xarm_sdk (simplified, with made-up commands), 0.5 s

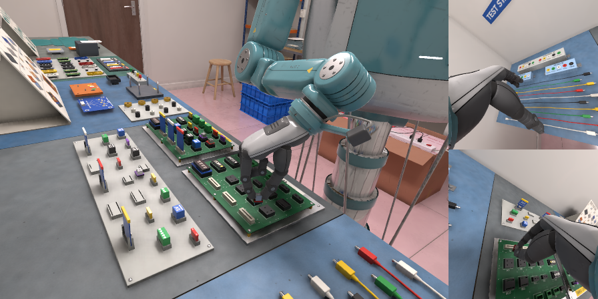R 400 -179 62, 5 -2 -100, 41 -91 4, 0, tips 15 35 124, 17 56 125, 7 44 63. L 491 113 307, 0 0 -100, -100 0 0, 96, tips 15 12 123, 21 -106 124, 4 -106 125. Base. Camera 801 -83 356, -82 -33 -47, -40 91 5
right.set_servo_cartesian([399.6, -178.8, 62.2, 177.7, -2.3, 24.2])
right.set_gripper_position(0)
right.move_thumb(15.3, 35.2, 124.0)
right.move_index(16.8, 55.6, 124.9)
right.move_middle(6.7, 44.3, 63.0)
left.set_servo_cartesian([491.3, 113.2, 307.3, 180.0, 0.0, -90.0])
left.set_gripper_position(850)
left.move_thumb(15.2, 12.0, 123.1)
left.move_index(21.2, -105.7, 124.2)
left.move_middle(4.1, -106.2, 125.3)
base.move(0.0, 0.0, 0.0)

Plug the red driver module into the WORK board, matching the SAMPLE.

right.set_servo_cartesian([364.1, -151.4, 50.9, 177.5, -4.2, 44.9])
right.set_gripper_position(3)
right.move_thumb(16.3, 43.5, 121.5)
right.move_index(17.9, 47.7, 122.2)
right.move_middle(6.7, 44.3, 62.8)
left.set_servo_cartesian([491.3, 113.2, 307.1, 180.0, 0.0, -90.0])
base.move(0.1, 0.0, 0.0)
